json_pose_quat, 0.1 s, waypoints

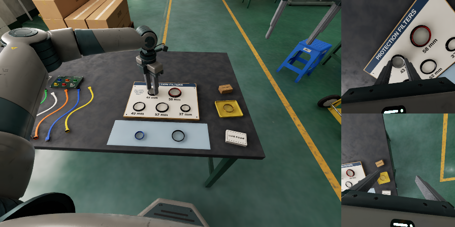R 749 -341 1096, 0 0 -100, -20 -98 0, 128. L 676 188 833, 0 0 -100, -58 -81 0, 45. Camera 132 11 1341, 62 9 -78, 15 -99 0
{"right": {"position": [0.749, -0.341, 1.096], "rotation": [0.001, -0.995, 0.099, 0.002], "gripper": 0.128}, "left": {"position": [0.676, 0.188, 0.833], "rotation": [0.001, -0.952, 0.307, 0.001], "gripper": 0.045}}

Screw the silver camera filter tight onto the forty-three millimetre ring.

{"right": {"position": [0.749, -0.342, 1.096]}, "left": {"position": [0.675, 0.189, 0.832], "rotation": [-0.001, -0.938, 0.347, 0.000], "gripper": 0.042}}
